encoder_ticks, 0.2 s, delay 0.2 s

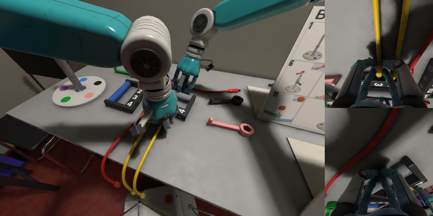R joints 71 33 -89 66 106 -61 -103, 488 -132 17, -18 27 -94, -75 58 31, 0, tips 0 -7 122, 8 0 123, 0 6 120, -8 0 122. L joints 70 14 -89 94 60 -70 19, 347 -42 22, 10 -13 -99, -16 98 -15, 16, tips 0 14 122, 12 0 122, 0 -16 122, -17 0 122. Torso joints 444. Base. Head -8 48. Camera 155 -11 295, 66 -9 -74, -14 -99 0
2851,2425,1031,2801,3259,1355,876,0,0,-7,122,8,0,123,0,6,120,-8,0,122,2845,2204,1034,3115,2726,1254,2263,16,0,14,122,12,0,122,0,-16,122,-17,0,122,444,0,0,2048,1956,2594

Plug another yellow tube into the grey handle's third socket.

2851,2429,1028,2824,3251,1363,896,0,0,-5,121,1,0,119,0,5,120,-2,0,119,2848,2196,1039,3093,2732,1258,2249,1,0,-10,106,-19,0,97,0,18,96,15,0,99,444,0,0,2048,1958,2594
